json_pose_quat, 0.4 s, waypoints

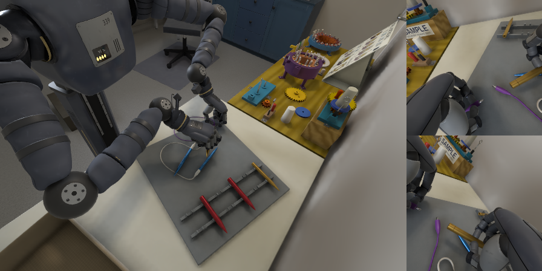R 479 15 44, 34 2 -94, 89 32 33, 0, tips 18 37 105, 19 57 108, 7 45 62, -10 43 56, -22 42 51. L 441 143 12, 6 -32 -94, -96 -29 4, 0, tips 17 -37 105, 19 -54 107, 6 -45 62, -10 -43 56, -22 -42 50. Base. Camera 607 -390 603, -24 60 -76, 89 44 7
{"right": {"position": [0.479, 0.015, 0.044], "rotation": [0.135, 0.572, 0.802, 0.110], "gripper": 0.000, "thumb": [0.018, 0.037, 0.105], "index": [0.019, 0.057, 0.108], "middle": [0.007, 0.045, 0.062], "ring": [-0.010, 0.043, 0.056], "little": [-0.022, 0.042, 0.051]}, "left": {"position": [0.441, 0.143, 0.012], "rotation": [0.114, 0.793, -0.587, 0.120], "gripper": 0.000, "thumb": [0.017, -0.037, 0.105], "index": [0.019, -0.054, 0.107], "middle": [0.006, -0.045, 0.062], "ring": [-0.010, -0.043, 0.056], "little": [-0.022, -0.042, 0.050]}, "base": [0.000, 0.000, 0.000]}

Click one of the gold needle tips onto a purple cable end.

{"right": {"position": [0.466, 0.055, 0.024], "rotation": [0.157, 0.603, 0.774, 0.113], "thumb": [0.021, 0.057, 0.092], "index": [0.024, 0.036, 0.091]}, "left": {"position": [0.442, 0.142, -0.002], "rotation": [0.118, 0.787, -0.592, 0.125], "thumb": [0.022, -0.057, 0.093], "index": [0.024, -0.034, 0.090]}}
